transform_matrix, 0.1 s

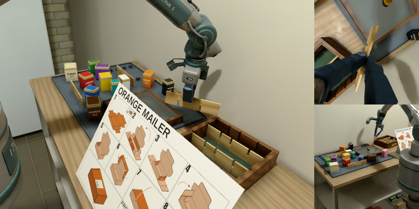R 726 -25 140, 7 19 -98, 67 72 19, 3. Base. Camera 295 -666 565, 38 77 -51, 91 -42 4
matrix: -0.743 0.666 0.071 0.726 0.666 0.722 0.189 -0.025 0.074 0.188 -0.979 0.140; gripper: 0.003
base: 0.000 0.000 0.000

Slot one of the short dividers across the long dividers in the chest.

matrix: -0.513 0.853 0.096 0.729 0.854 0.496 0.157 -0.043 0.086 0.162 -0.983 0.140; gripper: 0.000
